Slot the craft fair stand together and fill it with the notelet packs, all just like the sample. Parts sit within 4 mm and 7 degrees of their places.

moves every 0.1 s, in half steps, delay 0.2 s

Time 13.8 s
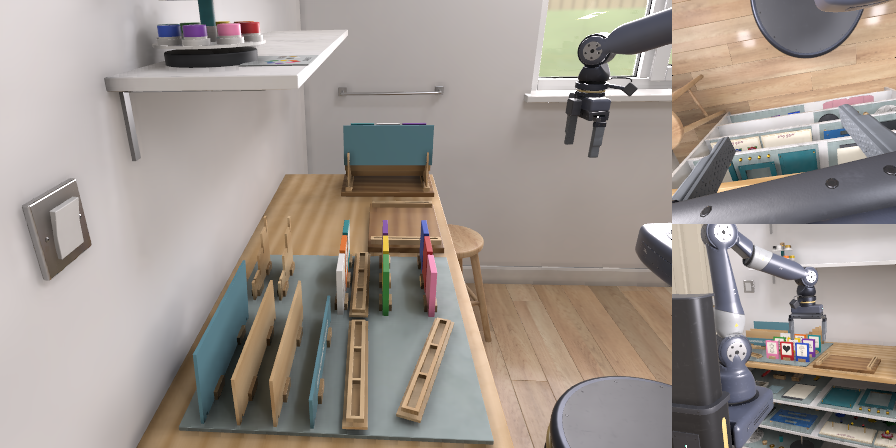C524 R652587552500600500505500400110e709492502

hold
R500494500
R500482500e500484500
R500468500e500466502
R500456500e500456500
R500446500e503456496
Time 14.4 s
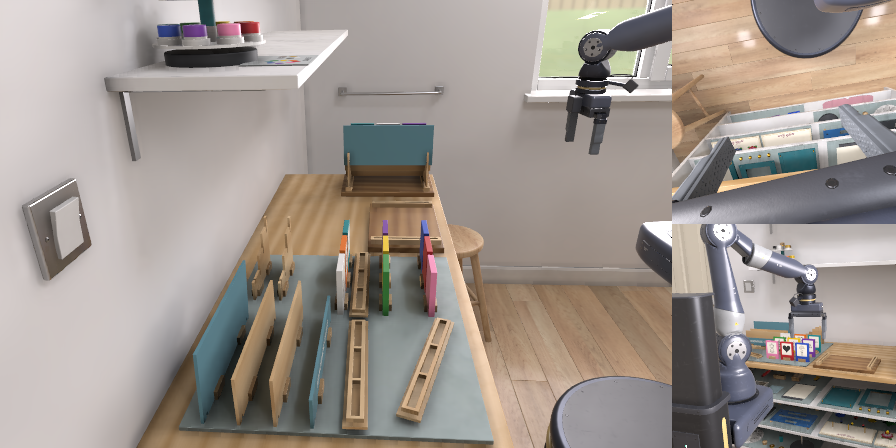C524 R652584551500600500505500400110e709491501

R500452500e502458498
R500458500e500460500
R500460500e500460500
R500460500e500460500
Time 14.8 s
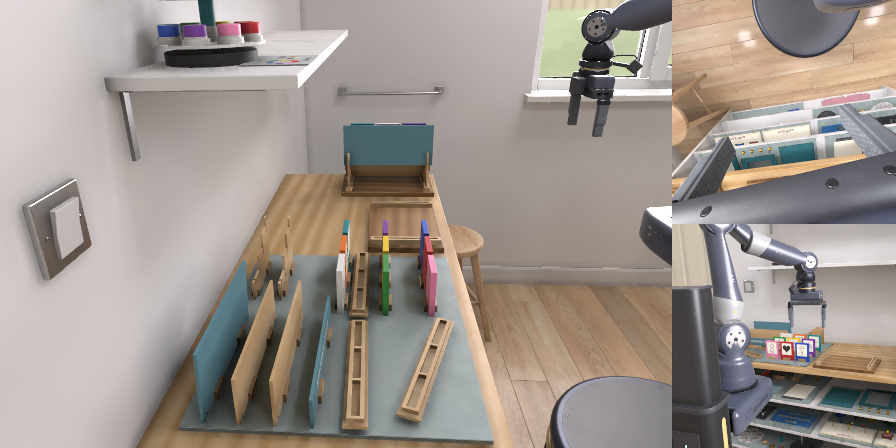C524 R652574551500600500505500400110e710481501

R500462500e500460502
R500468502e497460504
R500478502e495464505
hold
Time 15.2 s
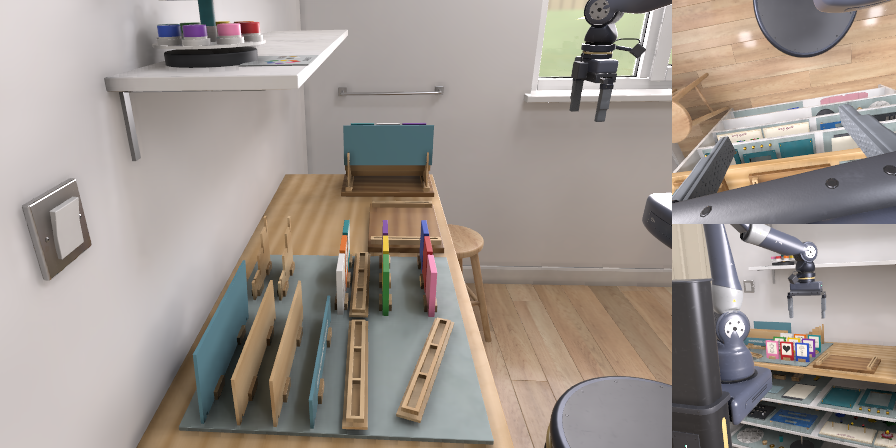C524 R652565551500600500505500400110e710472501

hold
hold
R500498500
hold
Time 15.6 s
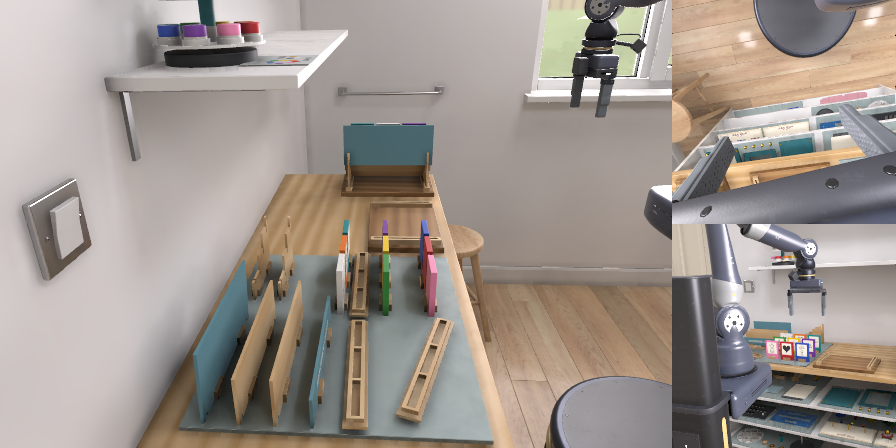C524 R652564552500600500505500400110e709468502

R500500500500500500460
R496504499500500500460
R488508498500502500460
R474514496500506500460
R460516496500512500460
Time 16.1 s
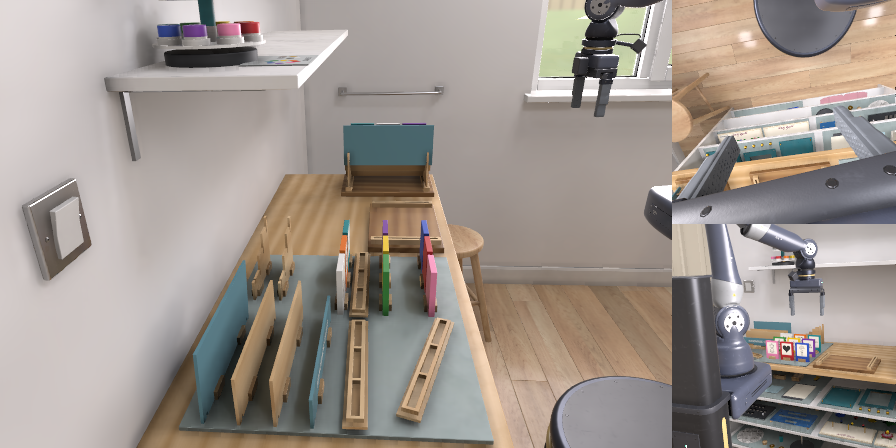C524 R652564551500600500505500400095e709468502

R448520494500524500463
R442522493500532500500
R443524491500534500500
R441526491500536502500
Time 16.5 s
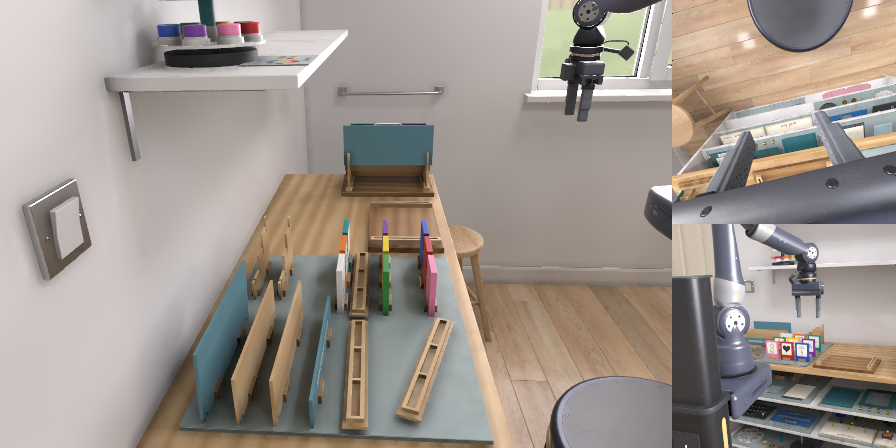C524 R644568550500600500495500400059e703468506

R440528493500536502500
R440530493500536502500
R443530491500536500500
R443530491500536500500
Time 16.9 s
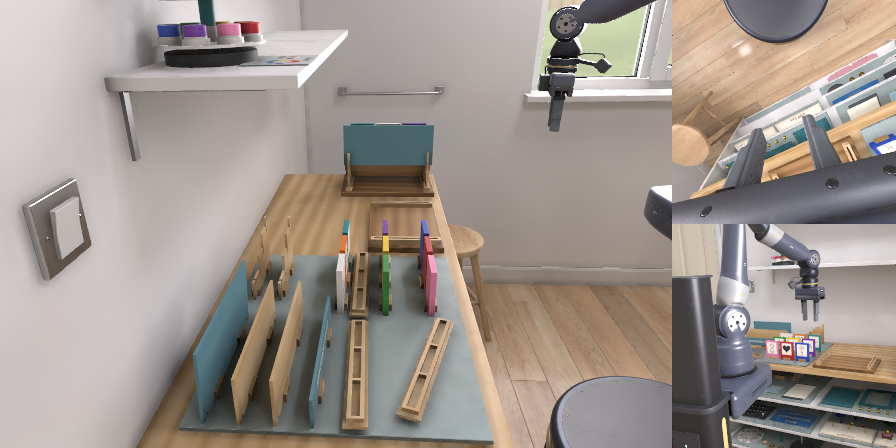C524 R630573548500600500468500405040e692470512

R442532493500536502500
R440532493500536502500
R440532493500536502500
R441532491500536500500
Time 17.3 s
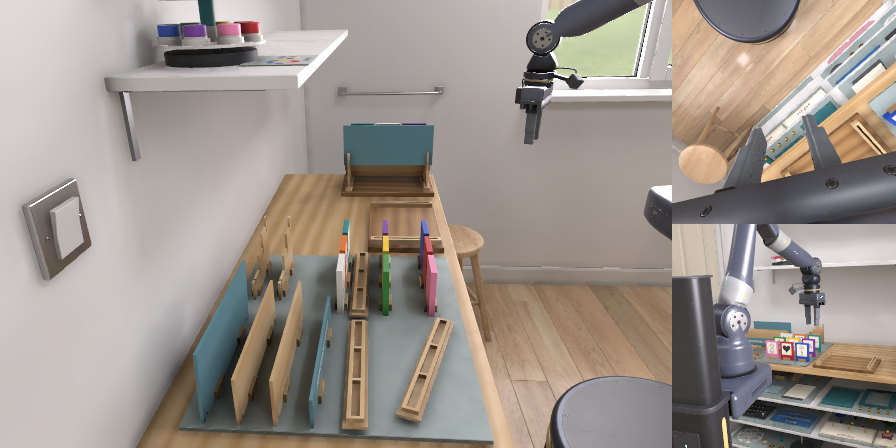C524 R618581546500600500444500417040e680474516

R443532491500536500500
R445532491502536502500
R443532491500536502500
R440530493500536500500
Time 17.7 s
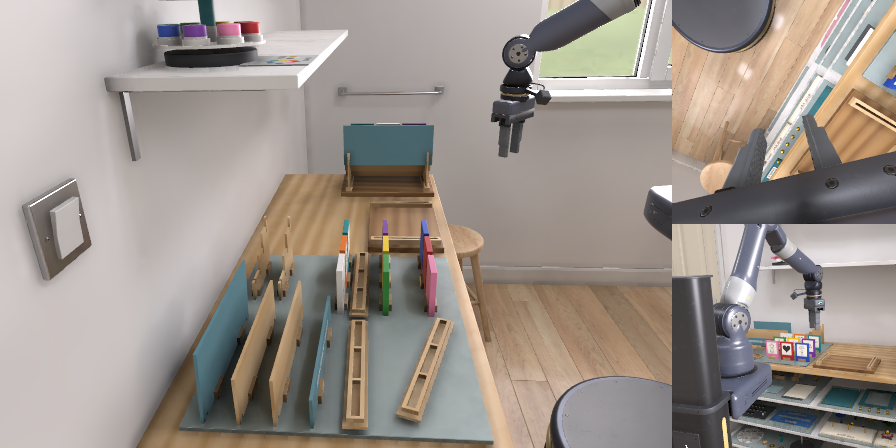C524 R604588544500600500424500435040e668479519

R440530493500536500500
R443530491500536502500
R445528491500536502500
R443528491500536502500
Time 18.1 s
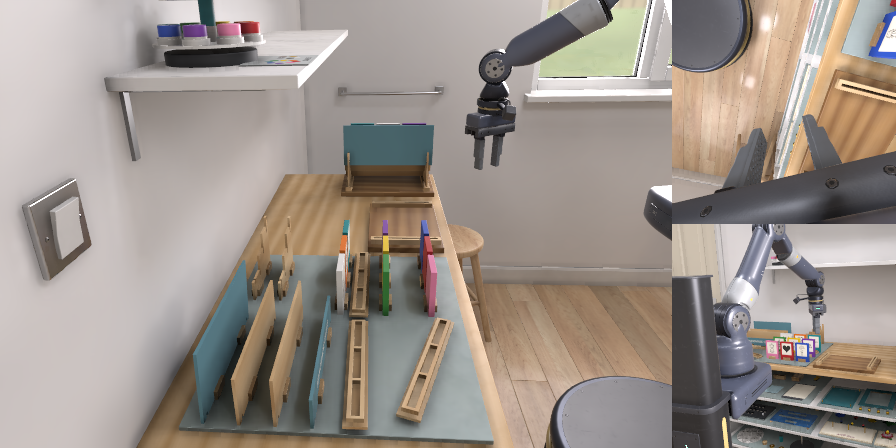C524 R591595542501600500409501459040e656487521

R442526493500534500500
R440524493500536500500
R443522491502536502500
R449520492502530502500
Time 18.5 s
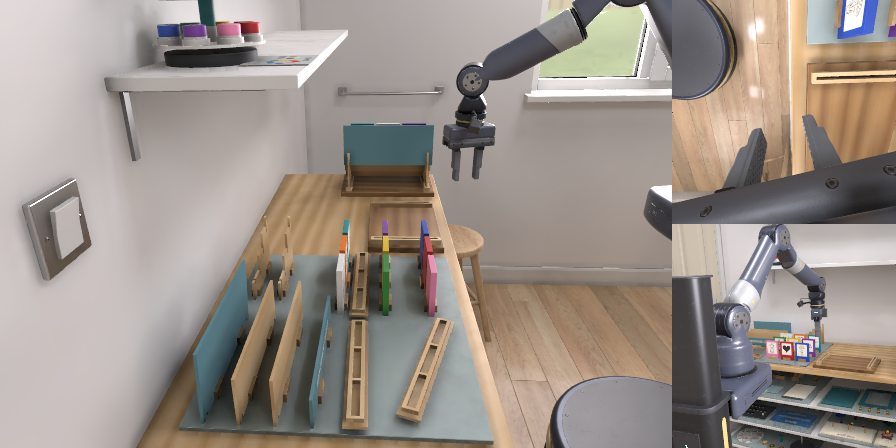C524 R579601540501600500401500485040e646495521

R457516493500518500500
R466512497500510500500
R482508499500504502500
R494502499
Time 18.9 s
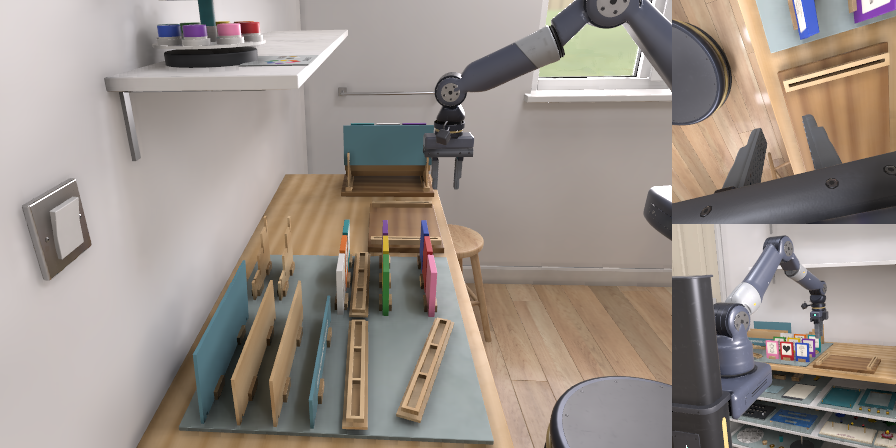C524 R567606538501600500400501506040e638504521

hold
R500498500
hold
hold
